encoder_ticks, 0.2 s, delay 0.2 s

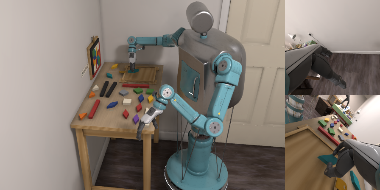R joints -26 59 41 75 102 -90 -94, 259 -580 50, -1 2 -100, 51 86 1, 18, tips 17 23 107, 17 68 108, 6 45 63. L joints 37 26 -23 119 13 -107 44, 507 242 148, 0 0 -100, -95 -31 0, 96, tips 15 12 123, 21 -106 124, 4 -106 125. Torso joints 306. Base. Camera 966 1262 1052, -33 -78 -53, -92 39 0
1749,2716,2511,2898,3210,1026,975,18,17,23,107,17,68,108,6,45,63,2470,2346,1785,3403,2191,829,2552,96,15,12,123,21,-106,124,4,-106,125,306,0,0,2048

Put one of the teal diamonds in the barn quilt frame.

1757,2725,2500,2854,3207,1016,940,3,18,33,104,19,57,103,6,45,63,2470,2346,1785,3403,2190,828,2552,96,15,12,123,21,-106,124,4,-106,125,306,0,0,2048
